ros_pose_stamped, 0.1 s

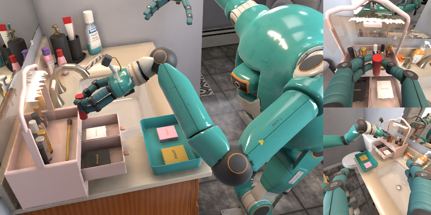R 371 -160 313, 49 73 -49, 85 -51 9, 126, tips 0 -75 146, 12 74 147, -12 74 147. L 668 124 219, 92 -7 -38, -7 -100 0, 17, tips 0 17 145, 12 -16 146, -12 -17 146. Camera 573 783 642, -14 -80 -59, -98 20 -5
right_pose: {position: {x: 0.3713, y: -0.1599, z: 0.3126}, orientation: {x: -0.739, y: -0.444, z: -0.459, w: 0.216}}
right_gripper: {position: 0.1261}
right_thumb: {thumb_x: 0.0000, thumb_y: -0.0749, thumb_z: 0.1456}
right_index: {index_x: 0.0115, index_y: 0.0736, index_z: 0.1467}
right_middle: {middle_x: -0.0115, middle_y: 0.0736, middle_z: 0.1467}
left_pose: {position: {x: 0.6681, y: 0.1239, z: 0.2187}, orientation: {x: 0.830, y: -0.027, z: 0.556, w: 0.021}}
left_gripper: {position: 0.0166}
left_thumb: {thumb_x: 0.0000, thumb_y: 0.0171, thumb_z: 0.1448}
left_index: {index_x: 0.0115, index_y: -0.0165, index_z: 0.1460}
left_middle: {middle_x: -0.0115, middle_y: -0.0168, middle_z: 0.1464}

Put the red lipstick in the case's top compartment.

right_pose: {position: {x: 0.3714, y: -0.1599, z: 0.3127}, orientation: {x: -0.739, y: -0.444, z: -0.459, w: 0.216}}
left_pose: {position: {x: 0.6937, y: 0.1259, z: 0.2177}, orientation: {x: 0.831, y: -0.028, z: 0.556, w: 0.021}}
left_gripper: {position: 0.0018}
left_thumb: {thumb_x: 0.0000, thumb_y: 0.0097, thumb_z: 0.1420}
left_index: {index_x: 0.0115, index_y: -0.0108, index_z: 0.1441}
left_middle: {middle_x: -0.0115, middle_y: -0.0100, middle_z: 0.1443}
